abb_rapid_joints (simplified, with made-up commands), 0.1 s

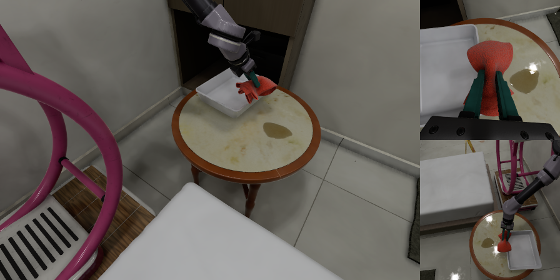R joints -9 99 -47 81 -23 -44 -86, 875 -361 619, 53 -19 -82, -34 -94 0, 20. Camera 221 -648 1065, 54 41 -73, 59 -81 -2
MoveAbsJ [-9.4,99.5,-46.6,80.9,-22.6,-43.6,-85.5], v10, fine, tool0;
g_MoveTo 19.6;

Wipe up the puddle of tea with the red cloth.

MoveAbsJ [-4.6,100.4,-47.8,79.3,-22.8,-45.4,-85.8], v400, fine, tool0;
g_MoveTo 10.1;
